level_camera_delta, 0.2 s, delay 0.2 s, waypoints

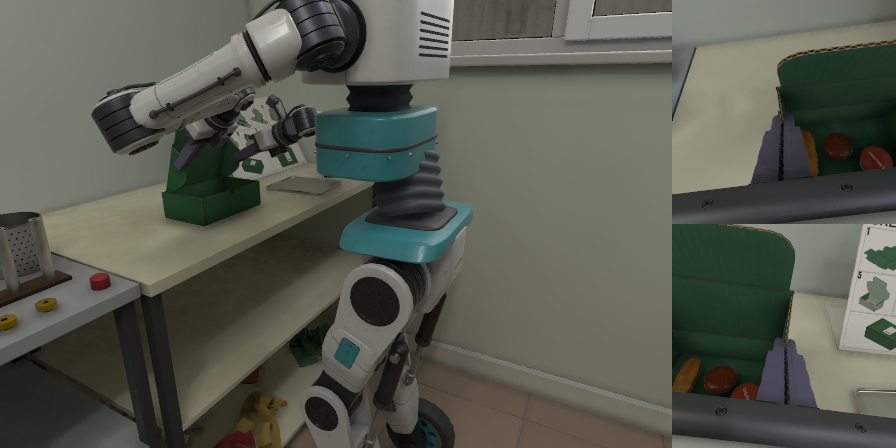R -276 227 1229, -78 42 47, 52 1 86, 2. L -383 213 1069, -66 66 36, 47 -1 88, 2. Base. Camera 1143, 0 33 94, 100 1 0

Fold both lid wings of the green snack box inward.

R505513494505505513498 L509511498510495511498 B500500500
